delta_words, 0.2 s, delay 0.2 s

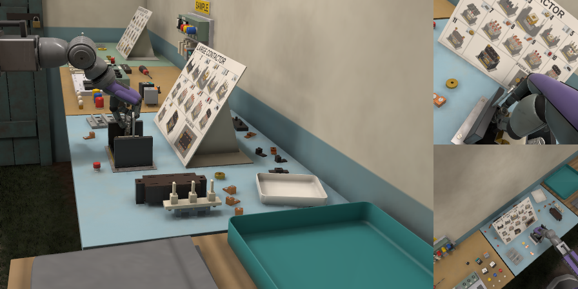R -225 396 1251, -3 99 11, 95 0 32, 0, tips 15 37 122, 16 64 122, 7 33 73, -8 29 66, -17 31 58. Base. Camera 479, 2 34 94, 100 -5 0

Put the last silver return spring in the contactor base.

R left 2 down 3 near 1 tipaway 0t501508498i501494499m500500500r500500498l501500501
